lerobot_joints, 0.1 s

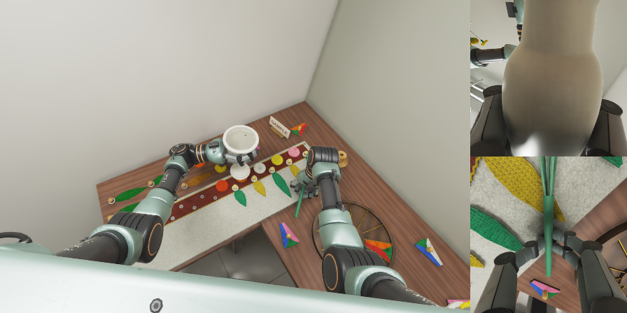R joints 17 -4 67 -3 -86 102, 503 -205 33, -3 1 -100, -19 -98 0, 7, tips 0 -12 145, 12 12 146, -12 11 147. L joints 21 -1 50 -76 84 -20, 545 2 250, 17 -96 20, 98 17 -2, 45, tips 0 35 144, 12 -24 145, -12 -30 145. Torso joints 854. Base. Camera 124 8 823, 54 6 -84, 12 -99 0
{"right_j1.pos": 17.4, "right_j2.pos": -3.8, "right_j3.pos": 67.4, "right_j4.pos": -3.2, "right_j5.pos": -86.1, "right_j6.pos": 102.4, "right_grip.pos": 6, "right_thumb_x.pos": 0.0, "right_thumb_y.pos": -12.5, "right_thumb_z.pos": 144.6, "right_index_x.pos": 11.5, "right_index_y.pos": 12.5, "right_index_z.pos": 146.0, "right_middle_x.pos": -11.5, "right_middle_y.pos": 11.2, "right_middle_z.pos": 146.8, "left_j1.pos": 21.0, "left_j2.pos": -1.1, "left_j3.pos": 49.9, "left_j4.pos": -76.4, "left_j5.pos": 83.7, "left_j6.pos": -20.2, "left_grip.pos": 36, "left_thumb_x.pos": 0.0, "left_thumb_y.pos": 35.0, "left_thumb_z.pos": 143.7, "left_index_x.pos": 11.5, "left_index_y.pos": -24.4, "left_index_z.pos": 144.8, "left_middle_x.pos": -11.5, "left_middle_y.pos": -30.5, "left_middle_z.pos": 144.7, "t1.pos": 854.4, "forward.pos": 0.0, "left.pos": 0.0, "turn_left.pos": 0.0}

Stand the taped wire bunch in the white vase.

{"right_j1.pos": 17.4, "right_j2.pos": -3.8, "right_j3.pos": 67.4, "right_j4.pos": -3.2, "right_j5.pos": -86.1, "right_j6.pos": 102.4, "right_grip.pos": 0, "right_thumb_x.pos": 0.0, "right_thumb_y.pos": 3.0, "right_thumb_z.pos": 137.5, "right_index_x.pos": 11.5, "right_index_y.pos": 0.8, "right_index_z.pos": 141.3, "right_middle_x.pos": -11.5, "right_middle_y.pos": -2.7, "right_middle_z.pos": 140.5, "left_j1.pos": 20.9, "left_j2.pos": -1.1, "left_j3.pos": 50.2, "left_j4.pos": -76.5, "left_j5.pos": 83.6, "left_j6.pos": -20.0, "left_grip.pos": 24, "left_thumb_x.pos": 0.0, "left_thumb_y.pos": 9.4, "left_thumb_z.pos": 137.7, "left_index_x.pos": 11.5, "left_index_y.pos": -13.4, "left_index_z.pos": 143.5, "left_middle_x.pos": -11.5, "left_middle_y.pos": -6.4, "left_middle_z.pos": 137.7, "t1.pos": 854.4, "forward.pos": 0.0, "left.pos": 0.0, "turn_left.pos": 0.0}
